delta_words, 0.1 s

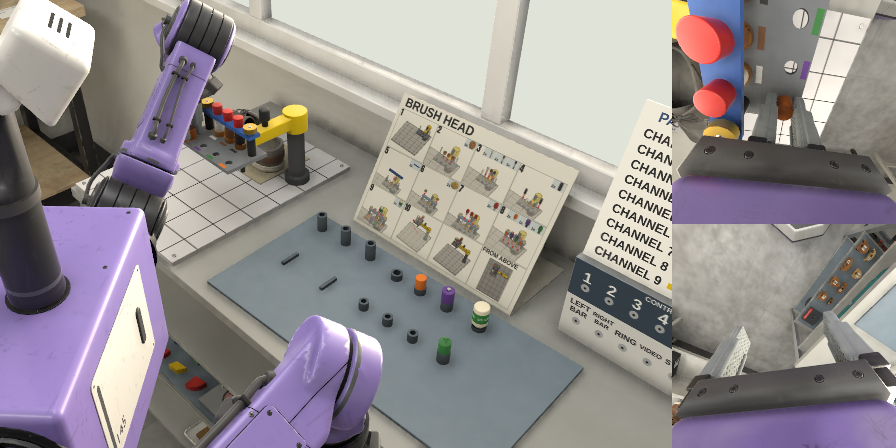R -5 668 400, 0 100 0, 3 0 100, 94. L -303 791 1350, 0 100 1, -74 1 -68, 20. Base. Camera 1001, 0 61 79, 100 0 0

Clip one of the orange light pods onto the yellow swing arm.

R away 2 tipaway 0 L down 14 tipnear 1 close 20 B500500500
